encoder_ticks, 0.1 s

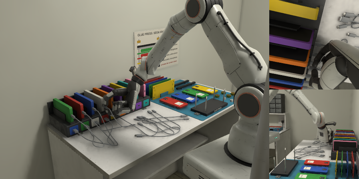R joints 0 37 98 39 63 52, 681 216 92, 24 95 -19, -17 -15 -97, 0, tips 22 54 153, 28 80 156, 9 64 89, -15 61 79, -31 59 72. Torso joints 518. Base. Camera -317 684 572, 79 -51 -34, -55 -84 -2
2051,2474,3165,2488,2766,2644,0,22,54,153,28,80,156,9,64,89,-15,61,79,-31,59,72,518,0,0,2048

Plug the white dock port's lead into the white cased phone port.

2050,2480,3155,2480,2773,2645,0,26,68,146,29,65,149,9,63,90,-15,62,79,-30,59,72,518,0,0,2048
